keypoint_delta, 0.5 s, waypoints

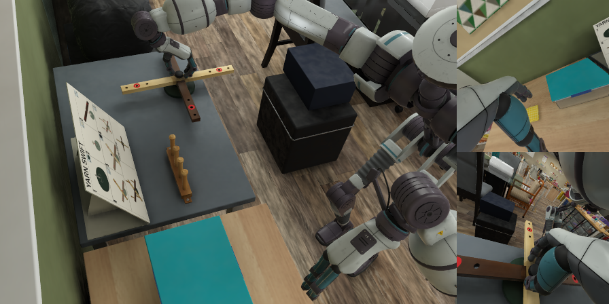R -108 1129 1281, 1 100 1, 100 -1 -2, 35, tips 21 30 153, 34 85 154, 9 86 154. L 297 865 366, 0 100 0, 82 0 57, 119, tips 22 14 152, 30 -130 154, 6 -130 154. Base. Camera 1210, 6 78 62, 100 -8 0

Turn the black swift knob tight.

R500500500513500500487500499t500508500i500494500m500498500 L500500500 B500500500
